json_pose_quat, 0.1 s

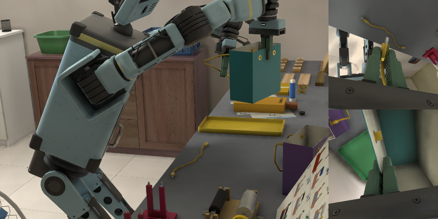R 592 -50 376, 1 0 -100, -79 61 0, 3. L 456 166 270, -17 -44 -88, 18 -89 41, 10. Base. Camera 388 -1720 714, -8 95 -29, 100 7 -5
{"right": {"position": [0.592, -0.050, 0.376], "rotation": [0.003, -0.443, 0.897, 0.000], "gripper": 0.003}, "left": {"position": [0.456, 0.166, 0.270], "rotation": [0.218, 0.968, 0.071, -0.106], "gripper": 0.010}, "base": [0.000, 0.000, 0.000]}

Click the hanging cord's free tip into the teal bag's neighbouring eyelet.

{"right": {"position": [0.592, -0.050, 0.377], "gripper": 0.000}, "left": {"position": [0.471, 0.166, 0.308], "rotation": [0.166, 0.984, -0.054, -0.019], "gripper": 0.000}}
